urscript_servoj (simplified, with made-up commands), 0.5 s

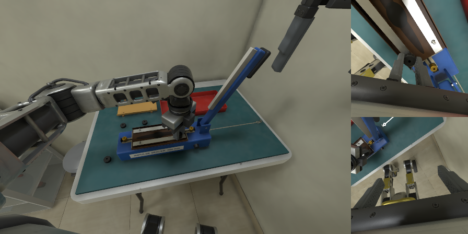R joints 143 44 -110 105 -50 98 -122, 358 -184 397, 0 0 -100, 0 -100 0, 110. L joints 70 23 -77 104 73 -99 138, 395 44 114, 0 0 -100, 87 -49 0, 23. Torso joints 362. Base. Head 9 47. Camera 119 13 495, 67 11 -73, 16 -99 0
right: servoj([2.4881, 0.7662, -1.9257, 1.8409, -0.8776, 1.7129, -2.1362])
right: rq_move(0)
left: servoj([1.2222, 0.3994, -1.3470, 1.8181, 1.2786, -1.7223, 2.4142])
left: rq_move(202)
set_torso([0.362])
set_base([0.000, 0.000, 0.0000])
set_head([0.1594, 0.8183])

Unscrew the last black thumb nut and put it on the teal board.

left: servoj([1.1956, 0.3934, -1.3164, 1.8183, 1.2577, -1.7482, 2.6986])
left: rq_move(255)
set_head([0.1574, 0.8162])
